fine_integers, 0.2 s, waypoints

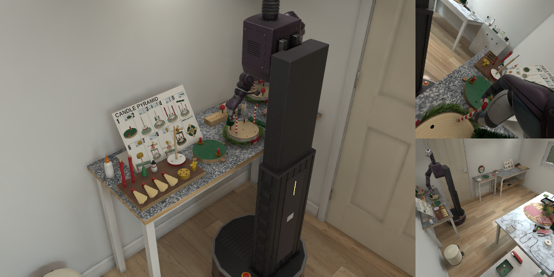R 260 -50 939, -3 0 -100, 1 100 0, 19, tips 13 17 104, 13 59 106, 6 37 56, -8 35 50, -18 34 45. Base. Camera -874 1145 1949, 61 -55 -57, -67 -74 -1
26050,-4996,93874,-149,-31082,-43,1903,1334,1654,10435,1270,5923,10568,565,3711,5580,-792,3481,4955,-1805,3384,4459,0,0,0

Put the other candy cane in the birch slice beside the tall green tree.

26030,-4930,93432,-154,-31081,-57,957,1296,2303,10337,1320,5312,10448,562,3711,5612,-798,3445,5030,-1791,3386,4446,-18,-6,2
